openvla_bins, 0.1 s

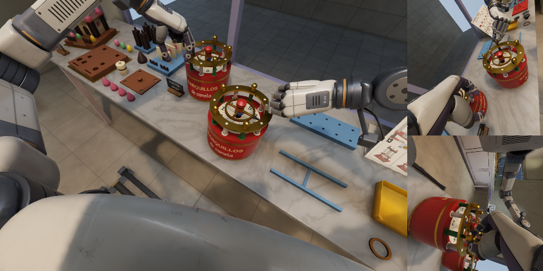R 194 -87 444, -26 -25 93, -94 29 -18, 7, tips 16 31 124, 16 61 126, 7 44 66, -10 42 59, -21 40 53. L -80 -240 486, 0 55 84, -98 15 -9, 37, tips 15 -21 124, 24 -73 126, 6 -73 125, -10 -40 66, -21 -39 59. Camera 548, 0 -54 -84

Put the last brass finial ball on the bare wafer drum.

128 129 128 128 128 128 0 128 128 128 128 128 128 128 128 128 128 128 128 128 128 128 128 128 128 128 128 128 97 128 128 128 128 128 128 128 128 128 128 128 128 128 128 128
